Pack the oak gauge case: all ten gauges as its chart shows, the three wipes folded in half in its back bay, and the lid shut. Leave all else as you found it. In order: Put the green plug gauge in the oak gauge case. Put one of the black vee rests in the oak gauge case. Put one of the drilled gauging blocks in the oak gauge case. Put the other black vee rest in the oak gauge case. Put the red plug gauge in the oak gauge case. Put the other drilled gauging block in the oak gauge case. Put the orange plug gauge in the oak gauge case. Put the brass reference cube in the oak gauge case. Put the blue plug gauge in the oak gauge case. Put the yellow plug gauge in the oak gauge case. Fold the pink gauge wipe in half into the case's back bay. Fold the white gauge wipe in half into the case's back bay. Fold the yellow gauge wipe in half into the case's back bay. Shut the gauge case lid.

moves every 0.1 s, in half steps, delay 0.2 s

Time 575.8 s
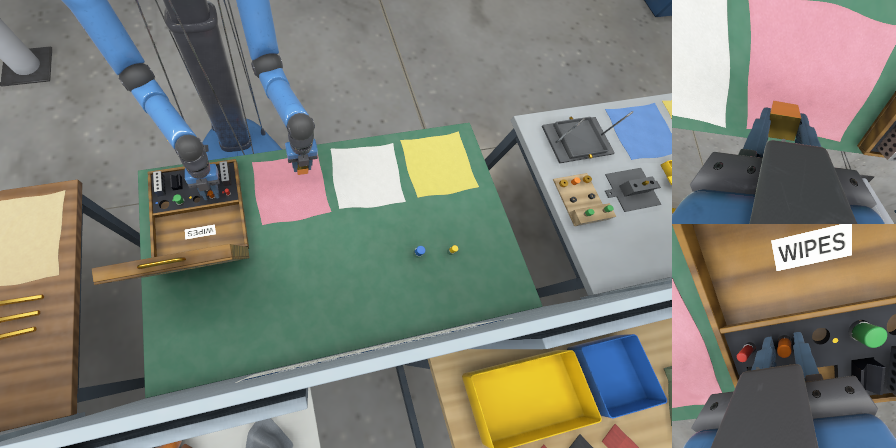C570 R413781377504598480402500479028e362726452 L491766400499600500402499479038e461726471

R498448500 L498496502
R492444498 L486496502
R482448496500500500504 L470494502
R462462490498500500500 L448494503
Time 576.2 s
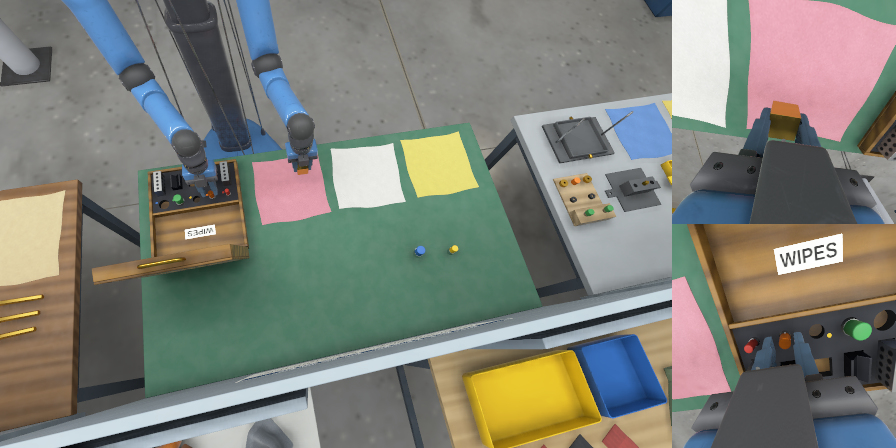C570 R413775377504598480402500479028e362726452 L491766400499600500402499479038e461727471

R440480483496498500507 L426494505
R424492479496498498500 L414492503
R418496477496498498503 L410492503
R416498475496498500500 L410492503
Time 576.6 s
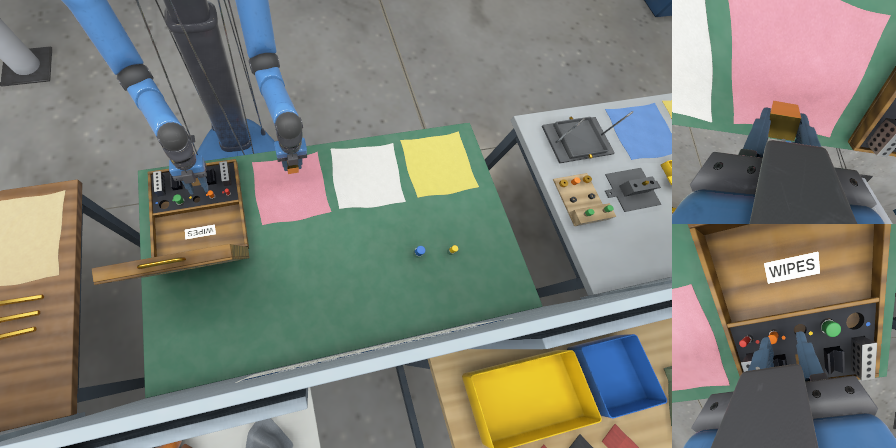C570 R405765375505597478402500478035e359726452 L480766400500600500402500479038e457727474

R418498475496498500503 L412494503500500500500
R418498475496498500500 L412496499
R416496477496498500503 L412496495
R416496477496498500500 L412496491
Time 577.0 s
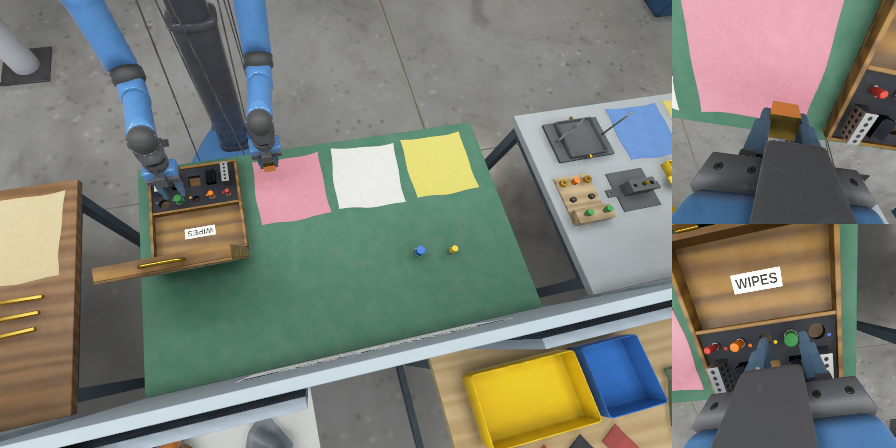C570 R387764369506597476403500476041e353728455 L460765401500600500402500479038e453728477

R416498475496498500503 L410496487
R416498475496498500500 L410496485
R418498475496498500503 L412496485
R422498477496498500500 L412496485
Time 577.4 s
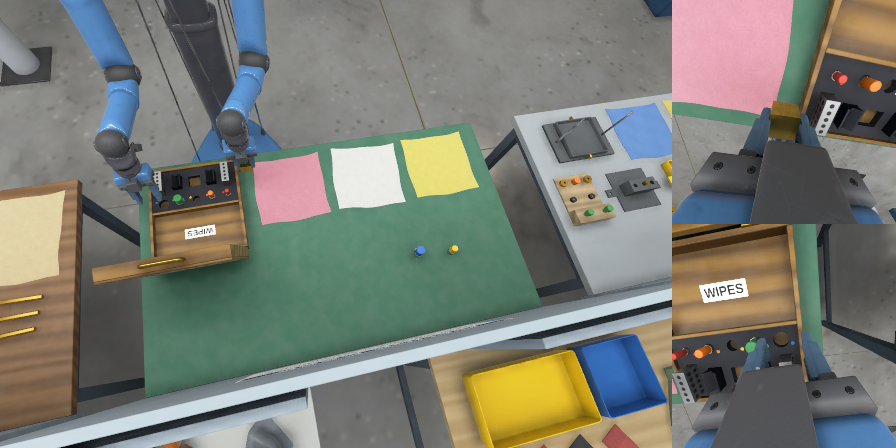C570 R369764364508596473403500475047e349728455 L441765399500600500402500479038e449728475

R426498479 L412496487
R444496485498500500500 L412494487
R464496492498500500500 L412496485
R484498496 L416500487
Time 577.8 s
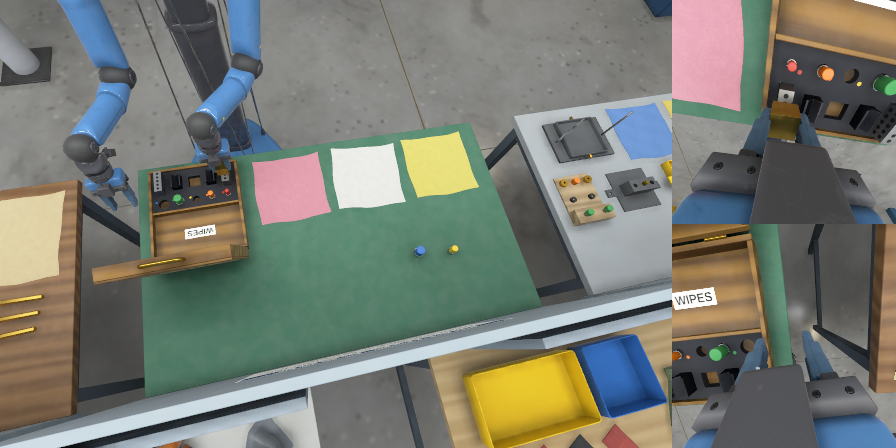C570 R352764359508595471404500473050e346728453 L421765396500600500402500479038e444726470

L422506489
L438518489
R502500502 L456532494
L476538498
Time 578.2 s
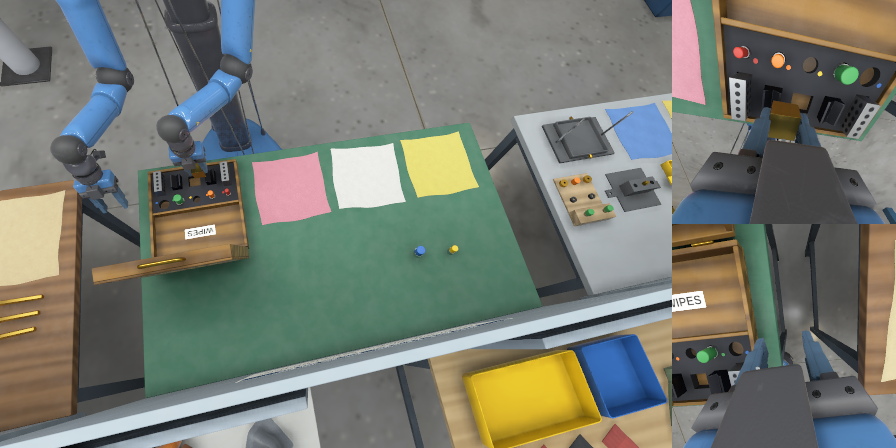C570 R347763357509595470404500473050e345727452 L404765393500600500402500479038e436723463

L492536500
L500528500
L502516500
L502504500
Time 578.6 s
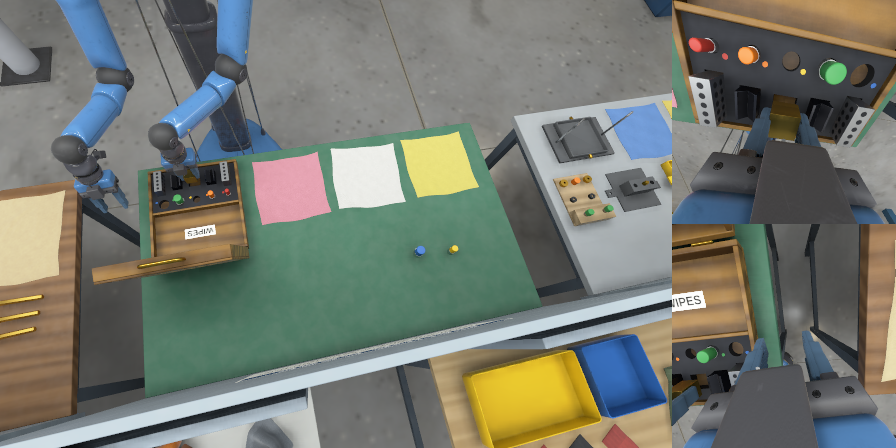C570 R347763357508595470404500473050e345727452 L396774392500600500402500479038e434722462

hold
hold
hold
hold
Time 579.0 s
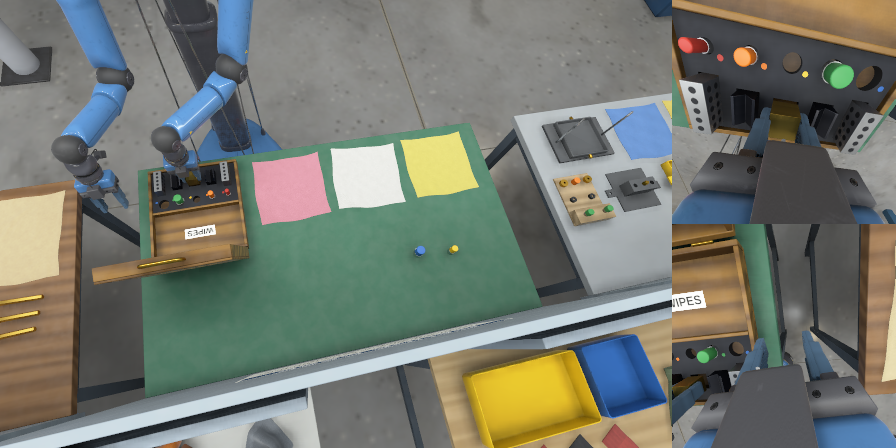C570 R347763357508595470404500473050e345727452 L396777392500600500402500479038e434722462

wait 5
L500498502
hold
L500500502
L500502502
L500504502
L500504502
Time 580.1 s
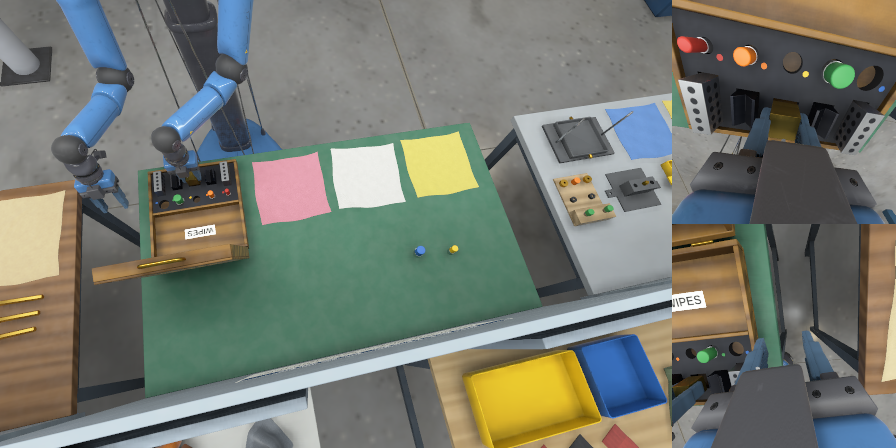C570 R347763357508595470404500473050e345727452 L396777392500600500402500479038e434722462

L500504502
L500502500
L500500500
hold
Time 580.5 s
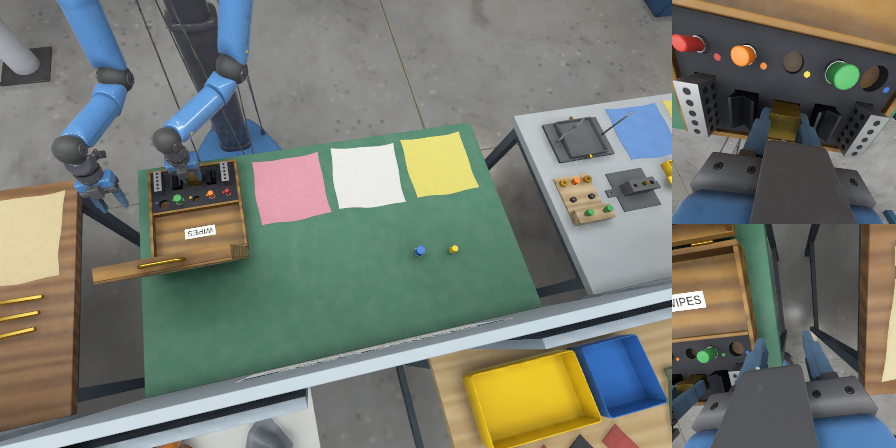C570 R347763357508595470404500473050e345727452 L396779392500600500402500479038e434723462

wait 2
L500498502
L500502502
L500506502
L500506502
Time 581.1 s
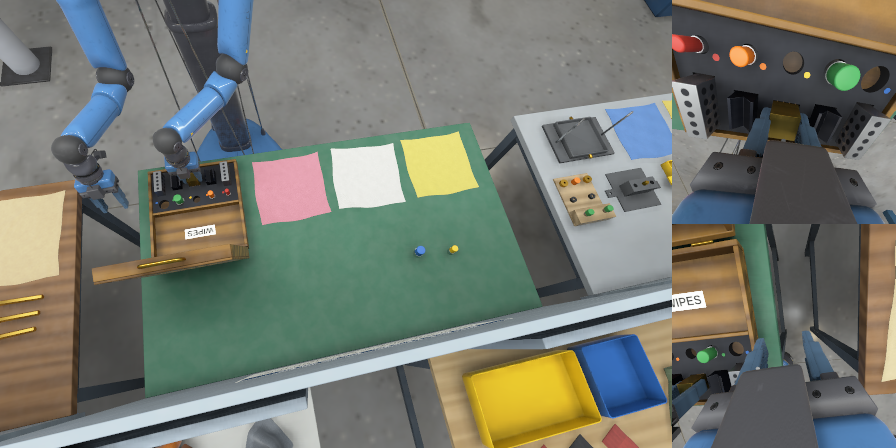C570 R347763357508595470404500473050e345727452 L396780392500600500402500479038e434723462

L500508502
L500508502
L500504500
L500500500
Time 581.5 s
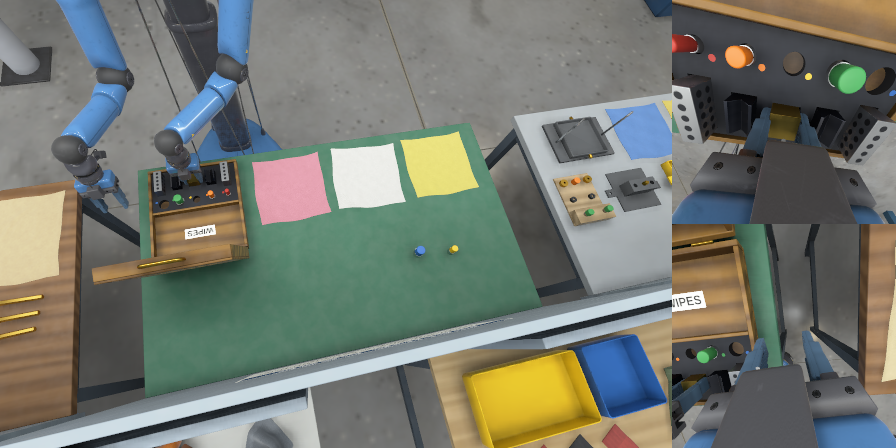C570 R347763357508595470404500473050e345727452 L396782392500600500402500479038e434723463

hold
L500500502
hold
hold
L500502502500500500510
L500502502500500500508
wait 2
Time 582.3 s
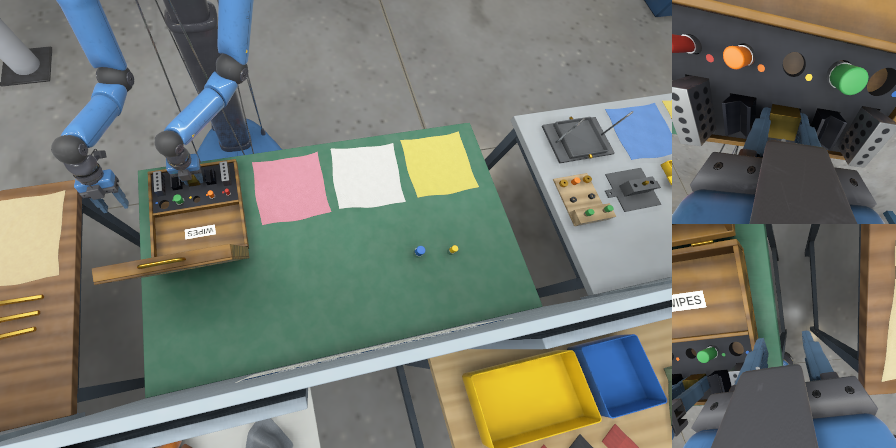C570 R347763357508595470404500473050e345727452 L396783392500600500402500479038e434723462

hold
hold
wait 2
L500490500
L500478500
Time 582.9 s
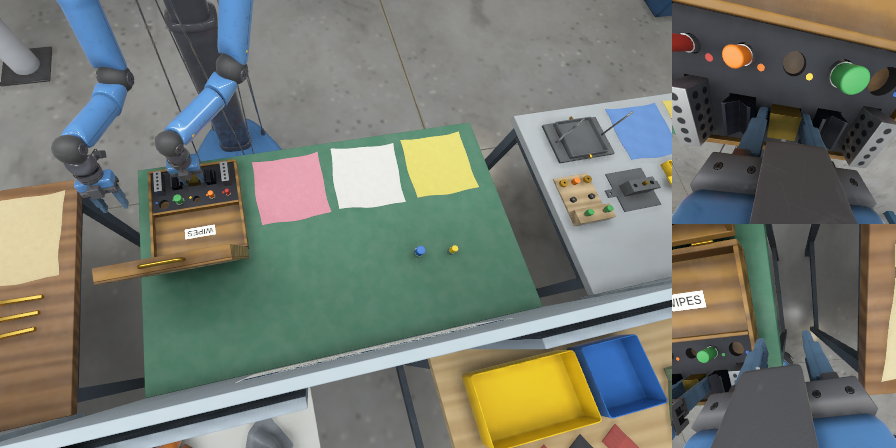C570 R347763357508595470404500473050e345727452 L396783393500600500402500479046e434723462

L500462500
L502448498
L510444496
L520450492498500500500
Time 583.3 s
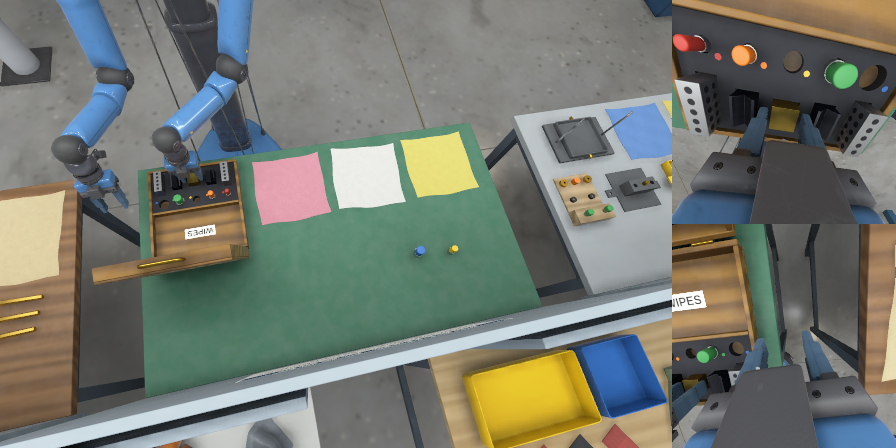C570 R347763357508595470404500473050e345727452 L396777392500600500402500479046e434723463

L540464486496500498500
L560478481492502498500
L574488475490504498500
L580492473490504498500
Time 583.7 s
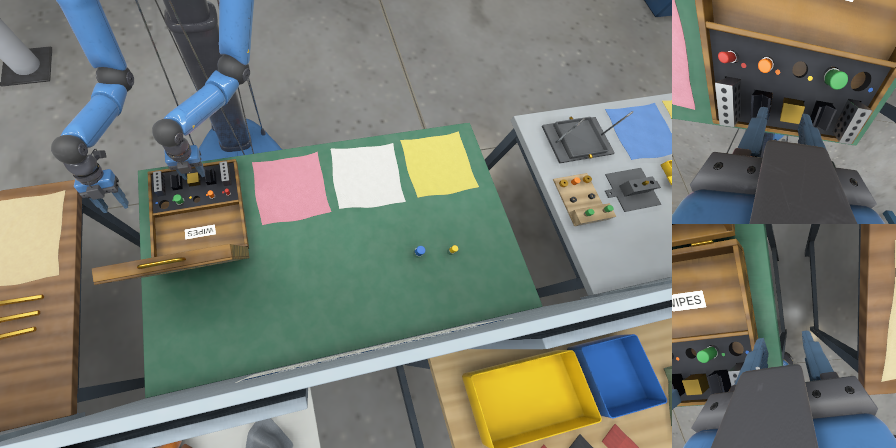C570 R347763357509595470404500473050e345727452 L403767390500600498402500480046e436723462

R512500500498498500500 L580492473490504498500
R526500498498496500500 L582492471490504496500
R546500498498494500500 L578494467490504496500
R562500497498492500500 L574496459490504498500
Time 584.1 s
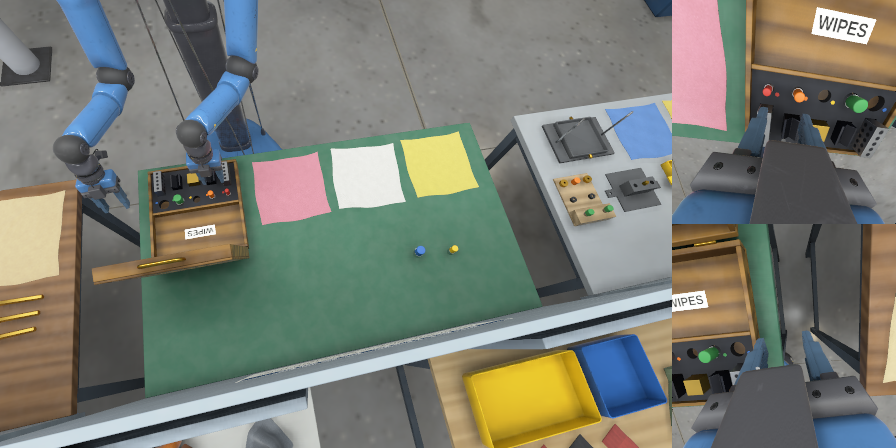C570 R349764357509595470404500472050e345727452 L420765384501599490401499483046e441724464

R574502497498490498500 L571498451488506498500
R578502497498490498500 L569500447488506498500
R578500497496490498500 L567502445488506498500
R578500495496490498500 L565500443488508498500
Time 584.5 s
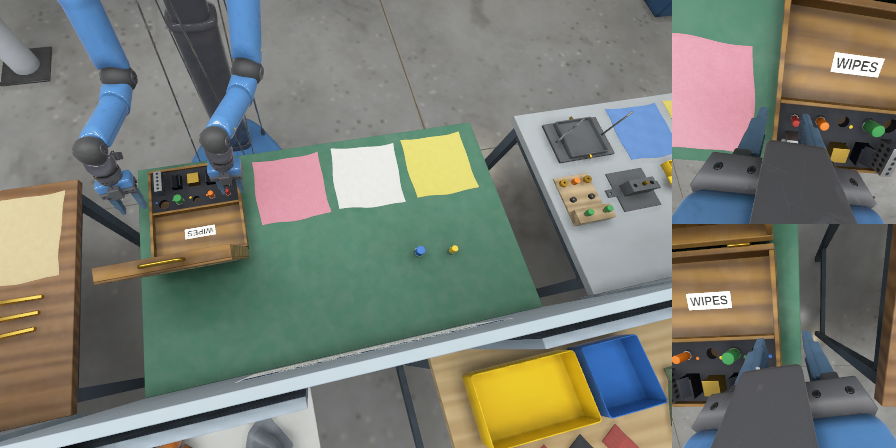C570 R361764357511594469406500467050e347727452 L435765376502598483401500486046e446724463

R578500495496490498500 L563500443488508498500
R578500497496490498500 L563500443488506500500
R574500497498490498500 L563500445488506500500
R568502497498490500500 L559500449488506498500
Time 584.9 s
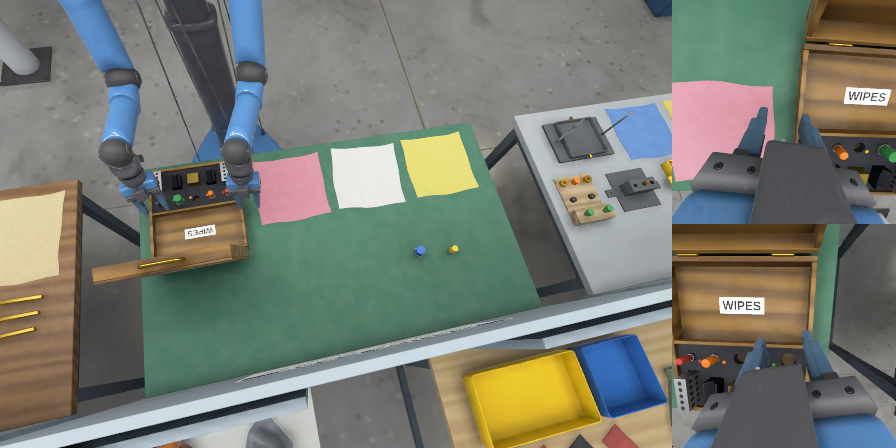C570 R380764356514593467409500459050e351727450 L451765361502596473400500492046e450722457

R552500499498492500500 L544500462492504498500
R532500500498496498500 L526498476494502500500
R514498500 L510498490
L502498498
